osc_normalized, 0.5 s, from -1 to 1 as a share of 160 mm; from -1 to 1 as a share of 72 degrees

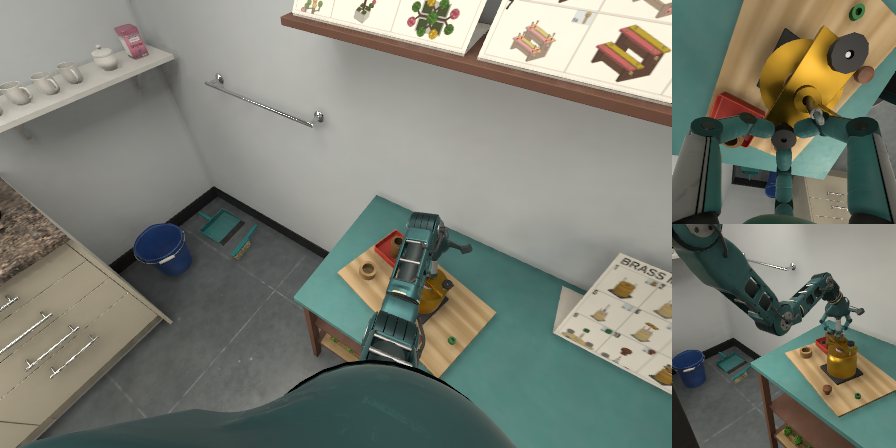R 603 -50 171, 0 0 -100, -88 48 1, 26, tips 0 -21 136, 18 11 136, -19 11 136. Base. Camera 100 26 918, 58 22 -78, 35 -93 0

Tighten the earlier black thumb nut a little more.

[0.002, -0.004, -0.002, -0.005, 0.002, -0.078, 0.91, 0.000, 0.082, -0.067, -0.119, -0.063, -0.103, 0.114, -0.067, -0.104, 0.000, 0.000, 0.000]
